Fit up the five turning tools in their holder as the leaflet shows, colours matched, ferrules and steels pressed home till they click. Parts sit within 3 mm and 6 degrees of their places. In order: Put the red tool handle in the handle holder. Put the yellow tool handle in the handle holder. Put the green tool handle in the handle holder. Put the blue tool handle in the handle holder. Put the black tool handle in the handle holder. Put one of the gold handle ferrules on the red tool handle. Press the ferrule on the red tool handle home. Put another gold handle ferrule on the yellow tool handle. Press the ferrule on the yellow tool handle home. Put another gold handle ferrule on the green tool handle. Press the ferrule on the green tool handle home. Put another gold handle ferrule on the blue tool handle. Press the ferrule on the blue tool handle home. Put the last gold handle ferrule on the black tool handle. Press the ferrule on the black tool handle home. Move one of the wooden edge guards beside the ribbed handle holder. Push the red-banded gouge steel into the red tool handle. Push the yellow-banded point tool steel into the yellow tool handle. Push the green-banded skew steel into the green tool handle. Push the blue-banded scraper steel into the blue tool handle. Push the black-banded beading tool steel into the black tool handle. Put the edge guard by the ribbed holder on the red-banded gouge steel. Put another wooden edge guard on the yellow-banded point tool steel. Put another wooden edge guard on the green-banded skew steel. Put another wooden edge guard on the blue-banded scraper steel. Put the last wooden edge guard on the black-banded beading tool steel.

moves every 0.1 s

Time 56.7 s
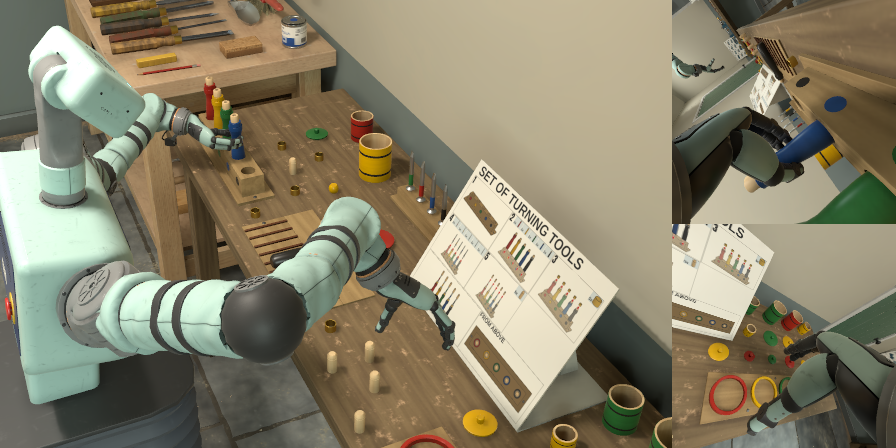C536 R527721489500600500597500474080t513490603i518589604m503590605e478659426 L440761699589524539460499592020t512479604i519445606m505447605e373748635

Lt500502500i500498500m500498500
Lt500502500i500497500m500497500
Lt500505500i500493500m500493500
Lt500509500i500490500m500489500
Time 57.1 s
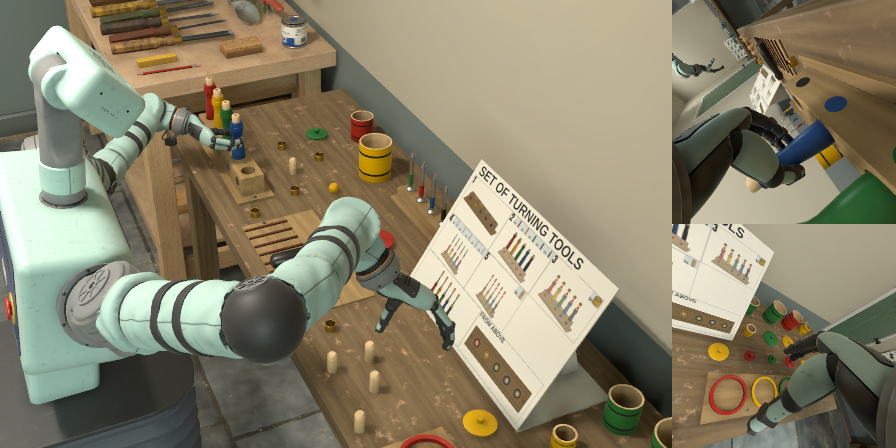C536 R527722489500600500597500474080t513490603i518589604m503590605e478659426 L440761699589524539460499592029t512482604i519440606m505441605e373748635

Lt500507500
hold
Lm501498500
hold
L498498499
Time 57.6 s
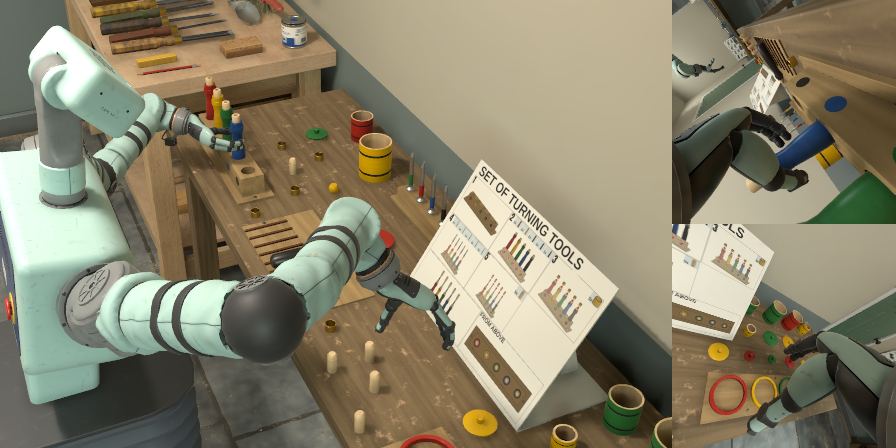C536 R527722489500600500597500474080t513490603i518589604m503590605e478659426 L440761699589524539460499592042t512488604i520433606m506434605e373748635

L490496495
L482493491500500501500
L479491488499500503500
L481491485497500506500
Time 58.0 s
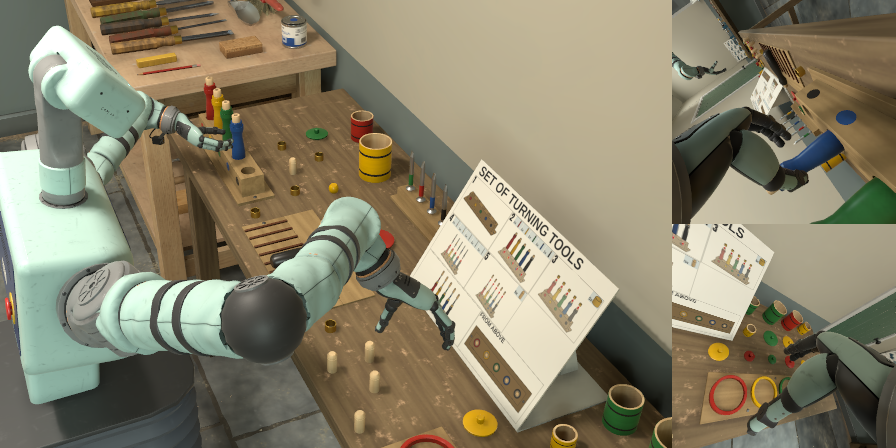C536 R527721489500600500597500474080t513490603i518589604m503590605e478659426 L433759696588528539460498592042t512488604i520433606m506434605e366750633

L493492478495500510500
L505494472494501513500e487502494
L515495468493501515500
L521496466493501516500
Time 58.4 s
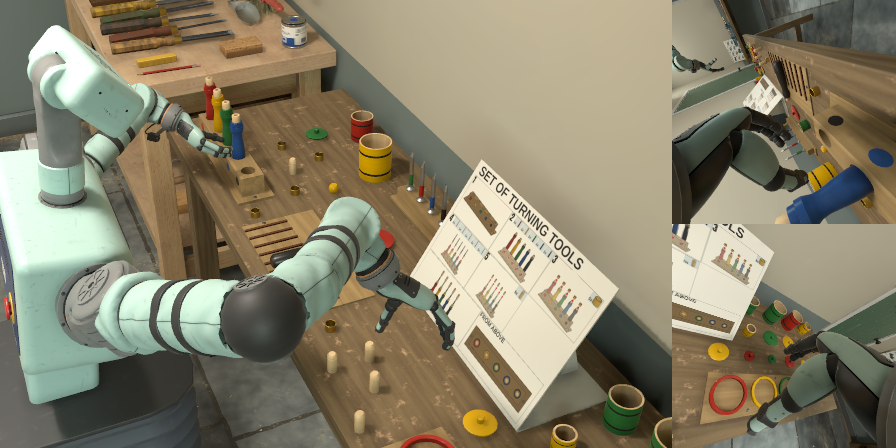C536 R527722489500600500597500474080t513490603i518589604m503590605e478659426 L436757683579550536460498592042t512488604i520433606m506434605e358751630

L524497464493501516500
L527498463492500516500
L529498463492500516500
L531498463493501516500
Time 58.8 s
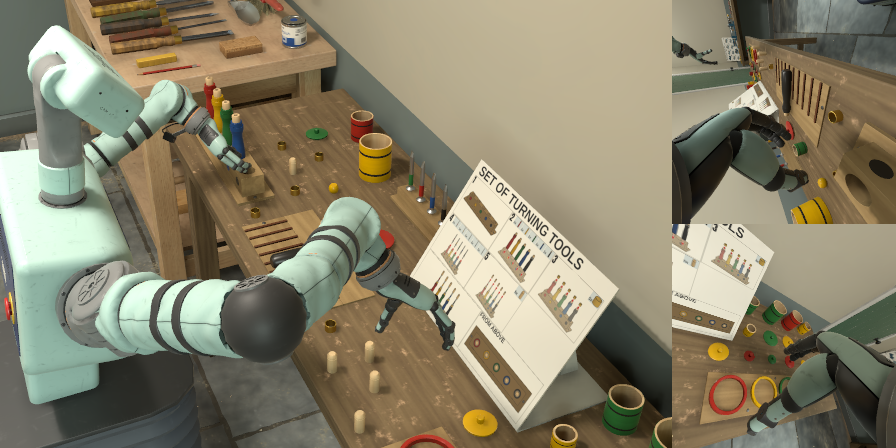C536 R527721489500600500597500474080t513490603i518589604m503590605e478659426 L448758667564571529460498592042t512488604i520433606m506434605e358747633

L532499462493501516500e521488515
L533499463492501515500
L534500463492500515500
L534500463493500516500
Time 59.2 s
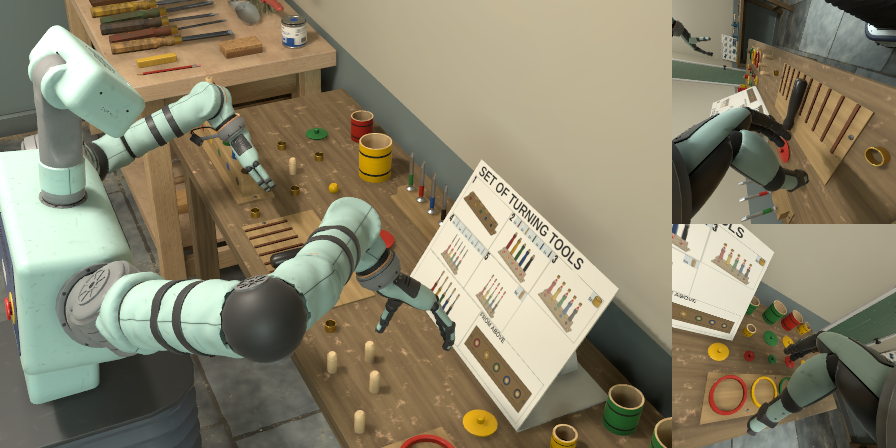C536 R527722489500600500597500474080t513490603i518589604m503590605e478659426 L462759650544587520460499592042t512488604i520433606m506434605e369742639

L534501464493500516500
L534501465493500516500e548490506
L534502465492501516500
L534503466492500515500
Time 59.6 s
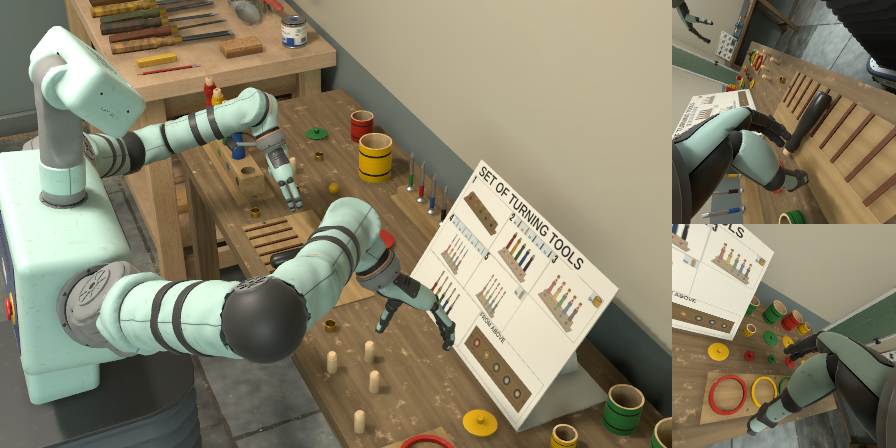C536 R527722489500600500597500474080t513490603i518589604m503590605e478659426 L476762634521597510461499592042t512488604i520433606m506434605e389736643

L532503468493500515500
L530504470493500515500
L526505473494500515500
L521506477494500514500
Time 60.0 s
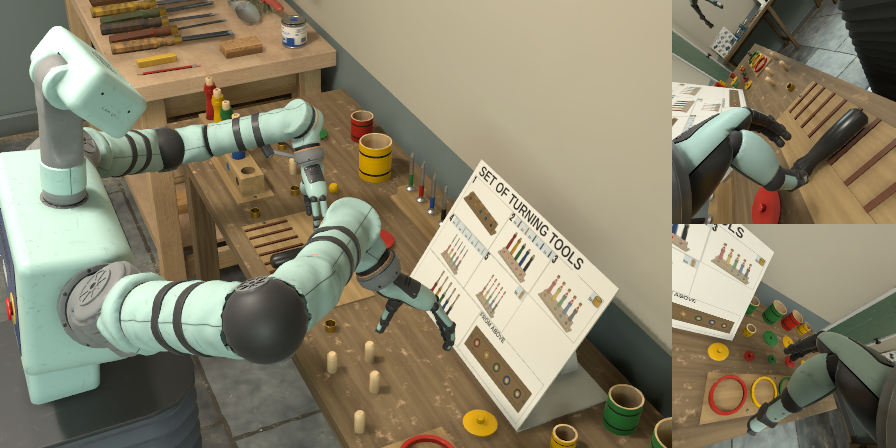C536 R527722489500600500597500474080t513490603i518589604m503590605e478659426 L488765621497600500461499592042t512488604i520433606m506434605e410732638

L514506485495499511500
L507505493497499507500
L501502497498500503500
hold
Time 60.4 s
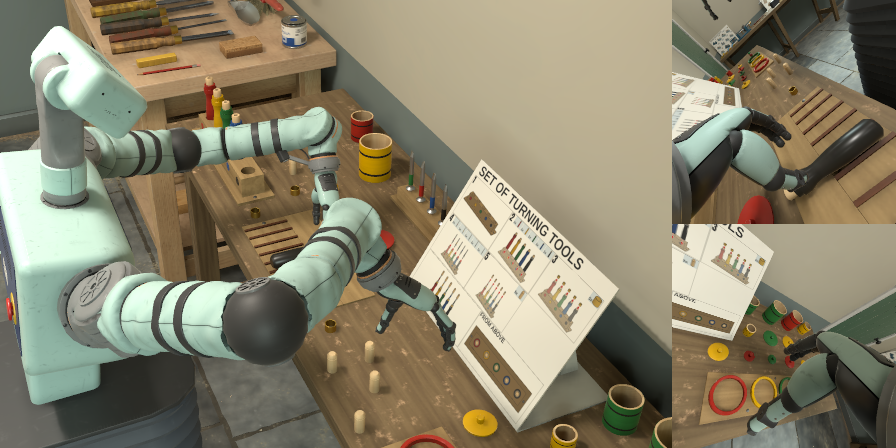C536 R527722489500600500597500474080t513490603i518589604m503590605e478659426 L491767618487599495461500592042t512488604i520433606m506434605e419730634

hold
L499499500
L499501500
L497508502
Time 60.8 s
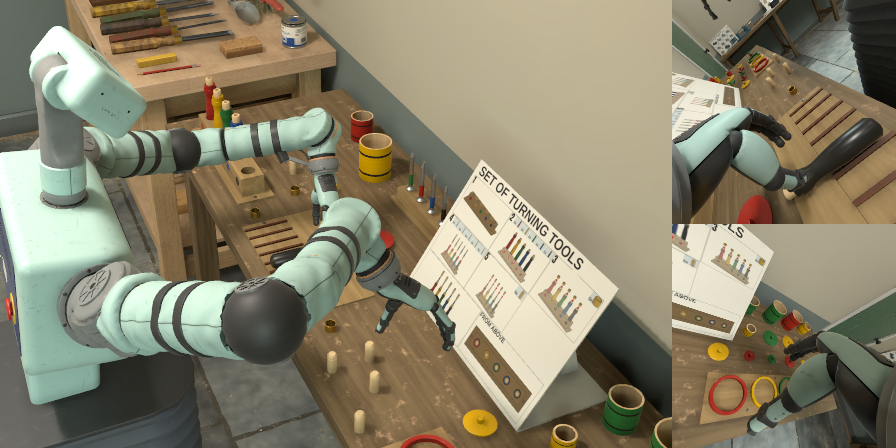C536 R527722488500600500597500474080t513490603i518589604m503590605e478659426 L491768618487599495461500592042t512488604i520433606m506434605e418730634

L494517503
L493524502
L494526501
L495521500
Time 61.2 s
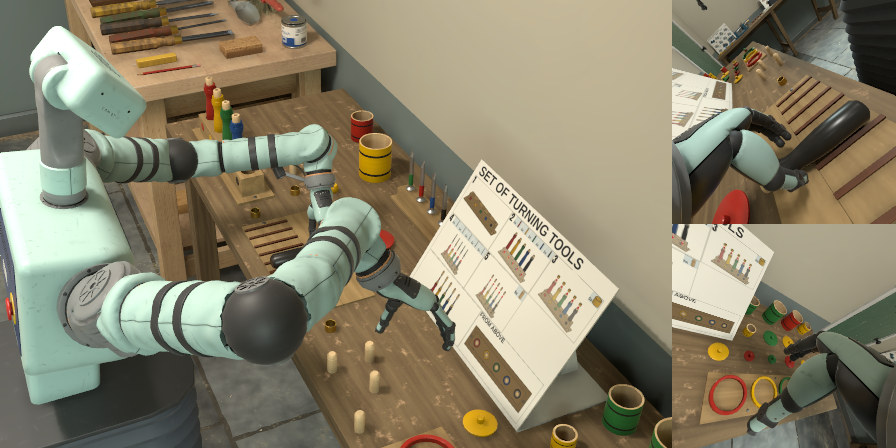C536 R527722489500600500597500474080t513490603i518589604m503590605e478659426 L489779619487599495461500592042t512488604i520433606m506434605e417735633

L497515499
L498508499
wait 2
Lt500497500i500503500m500503500
Lt500494500i500505500m500505500
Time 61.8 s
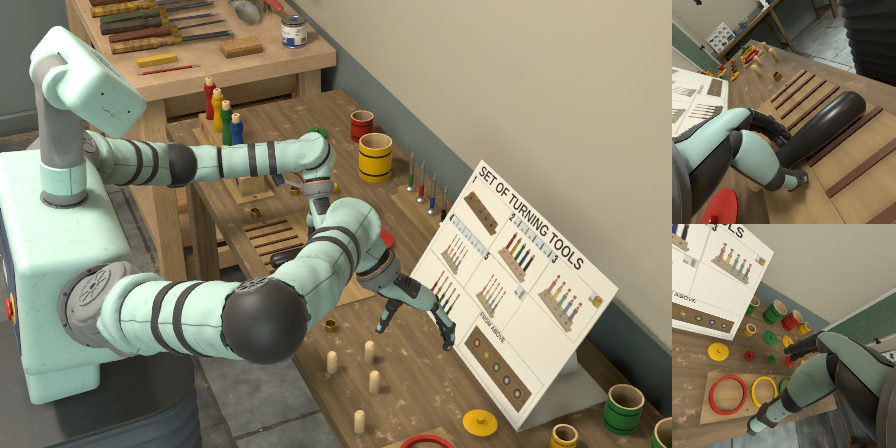C536 R527722489500600500597500474080t513490603i518589604m503590605e478659426 L488782619487599495461500592041t512488604i519433606m506434605e416737632

hold
Lt500495500i501506500m500505500
Lt500496500i501506500m500505500
Lt500496500i500506500m500505500
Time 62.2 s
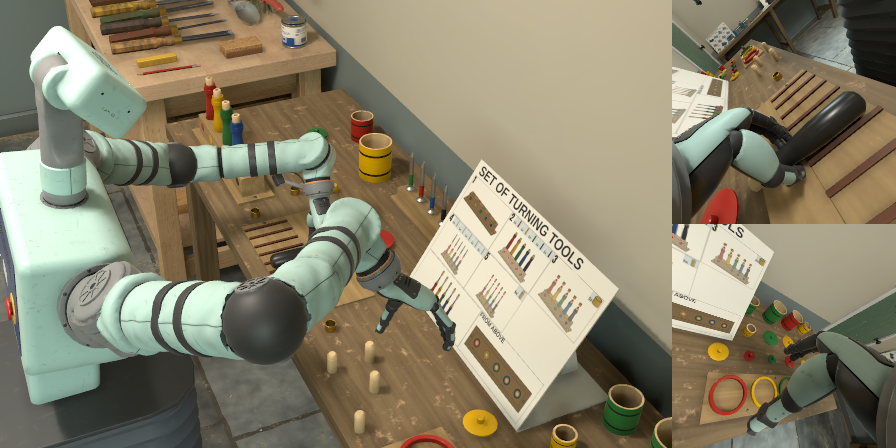C536 R527722489500600500597500474080t513490603i518589604m503590605e478659426 L488782619487599495461500592029t512482604i520440606m506440605e416737632

Lt500496500i500506500m500505500
Lt500496500i500506500m500505500
Lt500496500i500506500m500505500
Lt500501500i500501499m500505500
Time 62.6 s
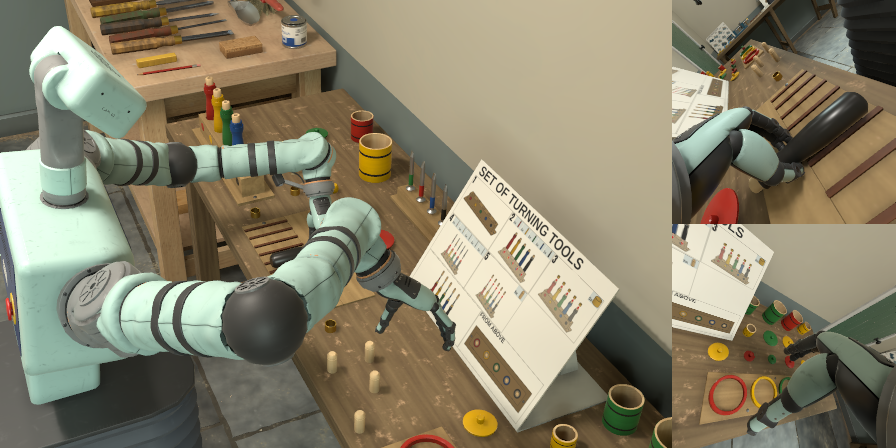C536 R527722489500600500597500474080t513490603i518589604m503590605e478659426 L488782619487599495461500592021t512479605i521445606m506446605e416737632

Lt500498500i499503499m500501500
Lt501491498i499506498m500502499
Lt502484496i499508498m499504498
Lt502481495i499509498m499506497
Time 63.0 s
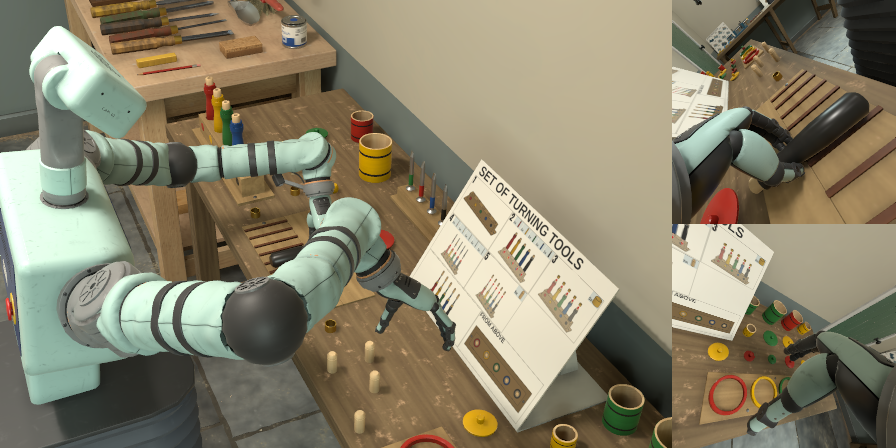C536 R527722489500600500597500474080t513490603i518589604m503590605e478659426 L488782619487599495461500592019t513479605i520447606m506447605e416737632

Li499509497
Li498511497m500507497
hold
Li498510497
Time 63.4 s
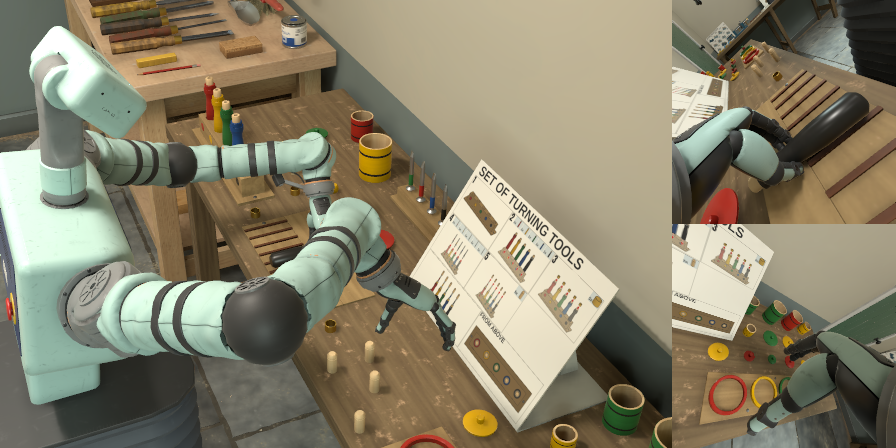C536 R527722489500600500597500474080t513490603i518589604m503590605e478659426 L488782619487599495461500592018t512478605i520447606m506447605e416737632

hold
hold
hold
L498498500
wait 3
L498488500
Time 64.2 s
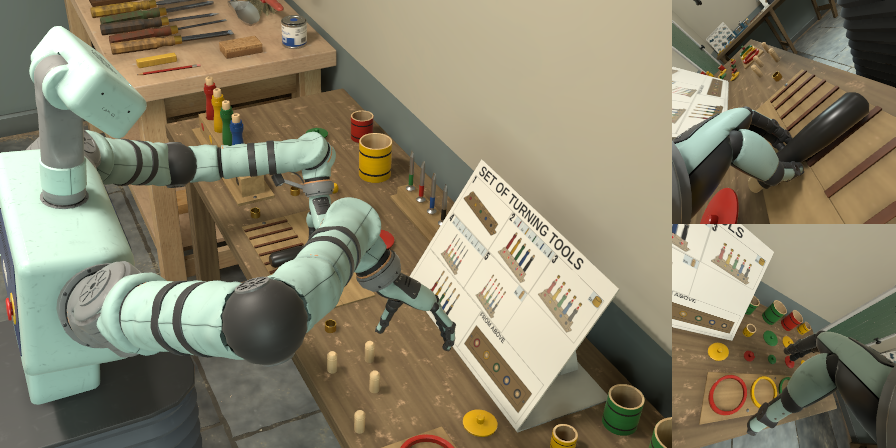C536 R527722489500600500597500474080t513490603i518589604m503590605e478659426 L488782619487599495461500592018t512478605i520447606m506447605e416737632

L498478501500499499500
L496478504502500494500
L491481508504501489500
L487482514506501485500
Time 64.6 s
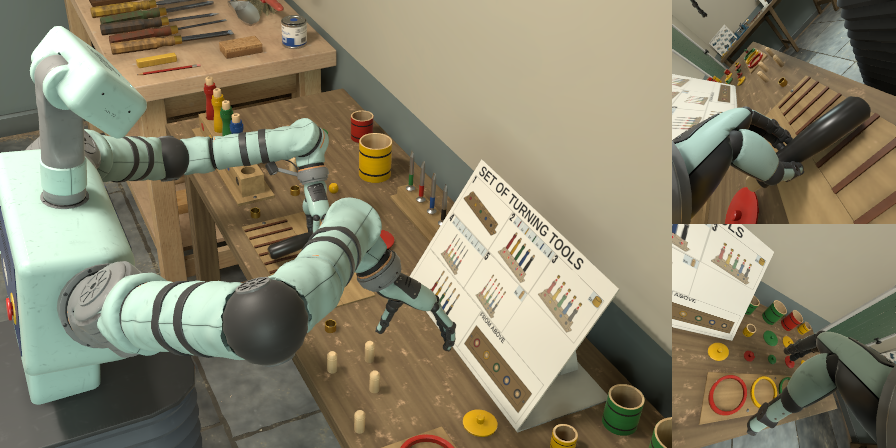C536 R527722489500600500597500474080t513490603i518589604m503590605e478659426 L487774621496600498461500592018t512478605i520447606m506447605e410736636

L483481520506501483500e468507510
L481481524506501483500
L480481526506500484500
L480480527506501484500
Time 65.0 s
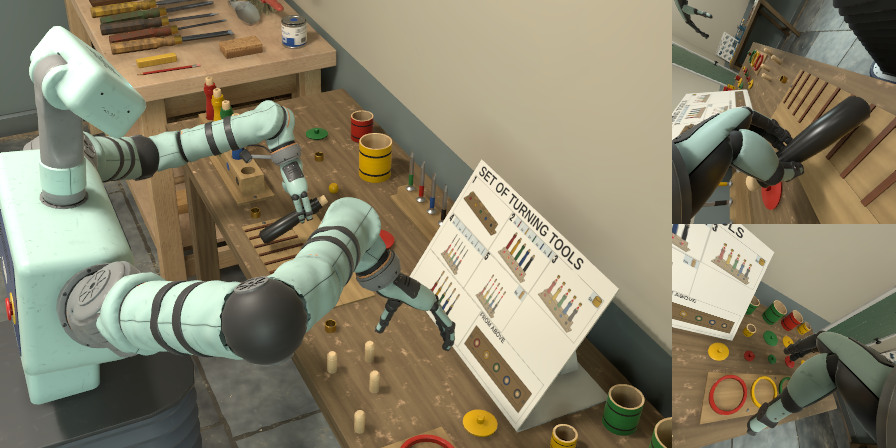C536 R527722489500600500597500474080t513490603i518589604m503590605e478659426 L480766632522597508462501592018t512478605i520447606m506447605e394738641

L479480528506501484500
L478481528506501483500
L478482529506501483500
L479482529507501484500
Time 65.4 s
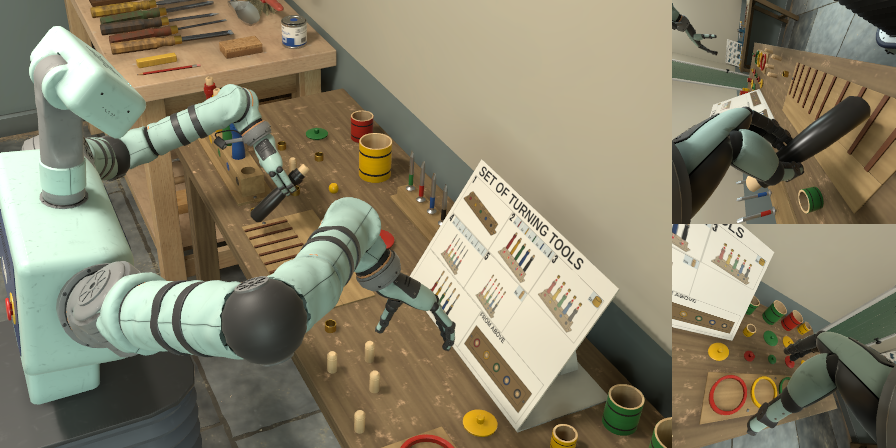C536 R527722489500600500597500474080t513490603i518589604m503590605e478659426 L472757645547587516464502593018t512478605i520447606m506447605e379739642

L479482529507500484500e478509493
L479483529506500483500e481512491
L479485529506501483500e484511491
L479486530507501484500e488510491
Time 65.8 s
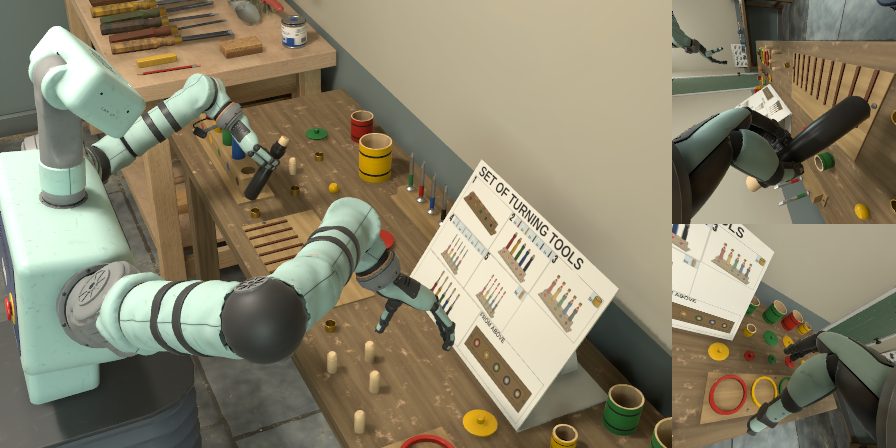C536 R527722489500600500597500474080t513490603i518589604m503590605e478659426 L464751657565572523465503594018t512478605i520447606m506447605e369744638

L479486529507500484500
L480487528507500483500
L481489527507501483500
L482492526506501483500
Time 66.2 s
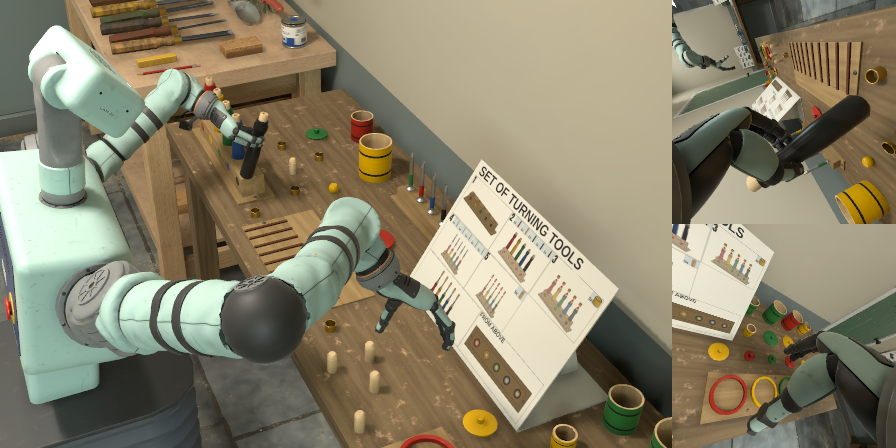C536 R527722489500600500597500474080t513490603i518589604m503590605e478659426 L456744671582550528467502594018t512478605i520447606m506447605e366748635

L483495524506500483500
L485498521506500484500
L488502518506500485500
L492506511505500488500
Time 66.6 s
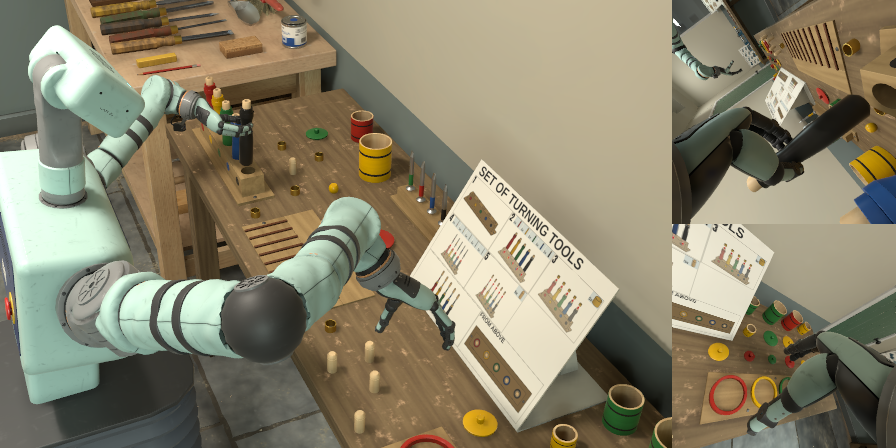C536 R527721489500600500597500474080t513490603i518589604m503590605e478659426 L448743683592522531468501595018t512478605i520447606m506447605e368751632

L496508504504500492500
L499505501502500496500
hold
hold
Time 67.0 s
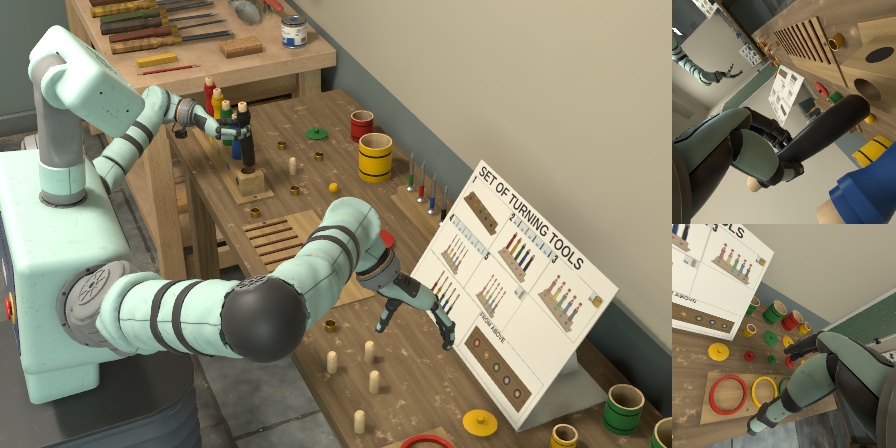C536 R527722489500600500597500474080t513490603i518589604m503590605e478659426 L448745684594514531469501595018t512478605i520447606m506447605e370753630

hold
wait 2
L499498498
hold
hold
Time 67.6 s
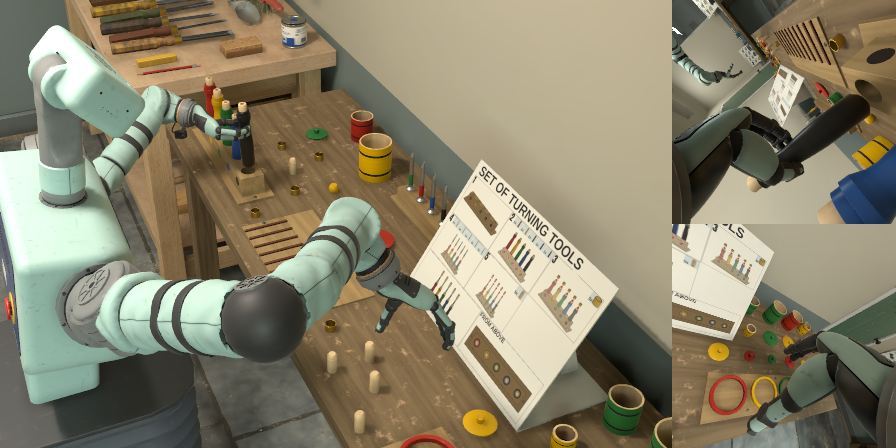C536 R527722489500600500597500474080t513490603i518589604m503590605e478659426 L447745684594514531468501595018t512478605i520447606m506447605e369753630

hold
L501504497499500501500
L502510496499500503500
L501512497
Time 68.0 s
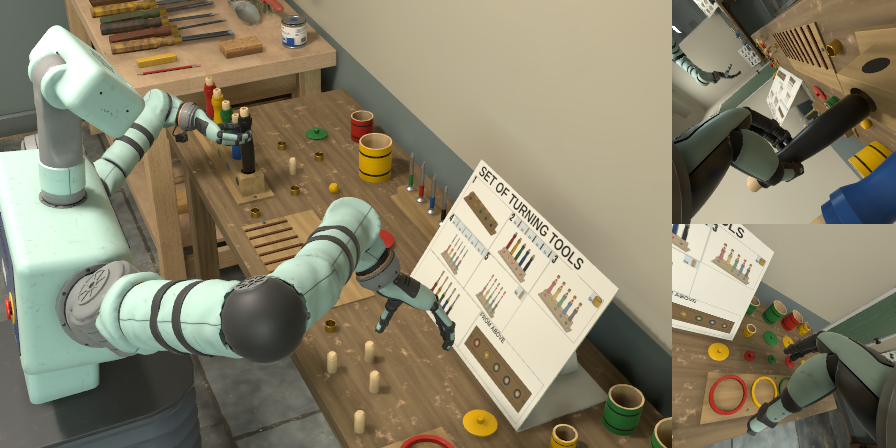C536 R527722489500600500597500474080t513490603i518589604m503590605e478659426 L448749683594517531468501595018t512478605i520447606m506447605e369754629

L500511498
L499506499
L499501499
hold
hold
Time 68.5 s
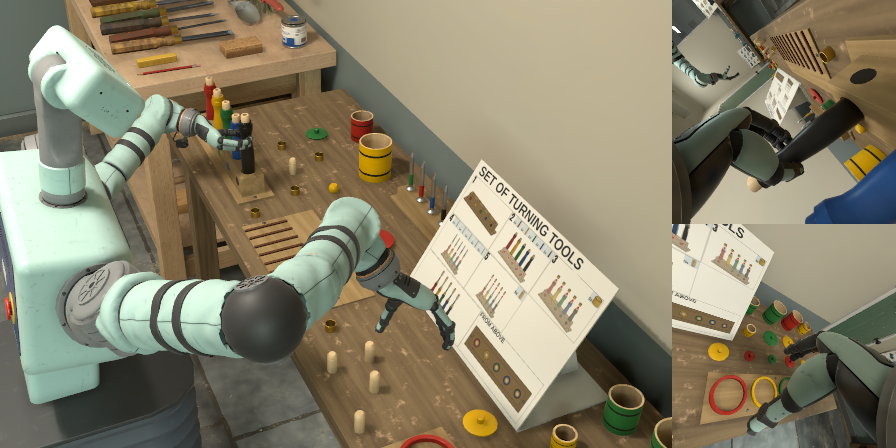C536 R527722489500600500597500474080t513490603i518589604m503590605e478659426 L448752683594517531468501595018t512478605i520447606m506447605e370755628

L499505499499500501500
L499513499
L499515499
L500514499
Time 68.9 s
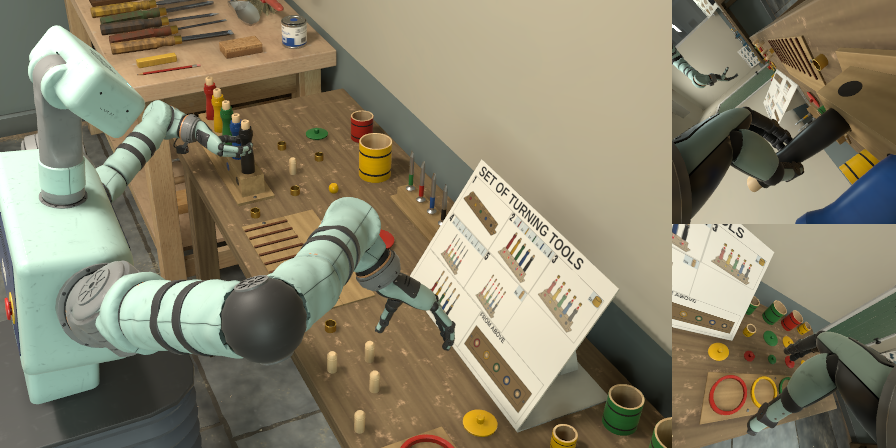C536 R527722489500600500597500474080t513490603i518589604m503590605e478659426 L448757683593518531468501595018t512478605i520447606m506447605e370756628

L500510499
L499506499t501487496i499507498m499505498
Lt500495499i500502499m500502499
Lt500501500i500499500m500499500
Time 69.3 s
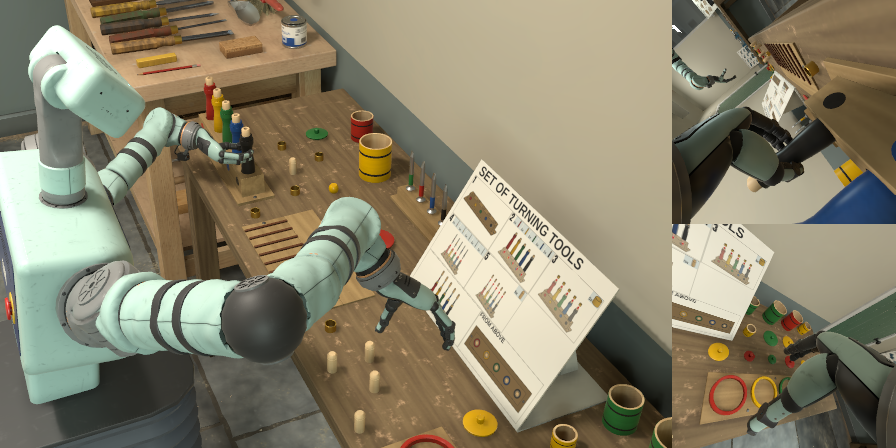C536 R527722489500600500597500474080t513490603i518589604m503590605e478659426 L448761683593518531468501595019t512478604i520447606m505447605e371757627

Lt500501500i500499500
Lt500502500i500498500m500498500
Lt500502500i500498500m500497500
Lt500505500i500493500m500494500
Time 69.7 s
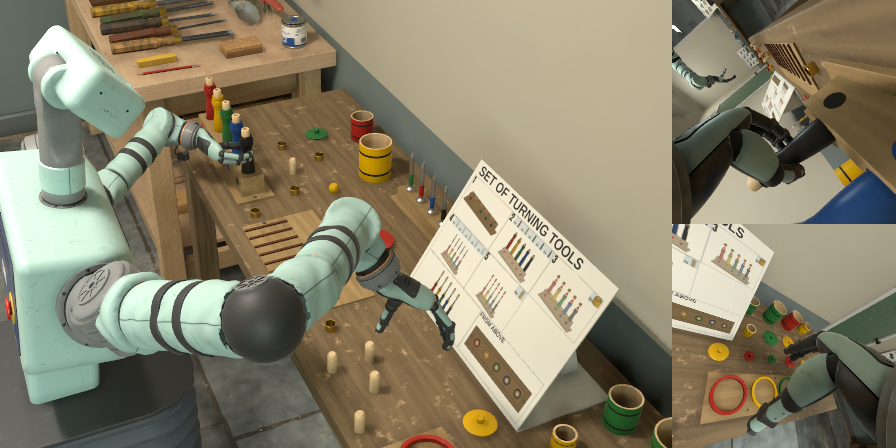C536 R527722489500600500597500474080t513490603i518589604m503590605e478659426 L448760683593518531468501595023t512480605i520445606m506445605e371757627

Lt500509500i500488500m500489500
Lt501507500m500490500
Li500494499
hold
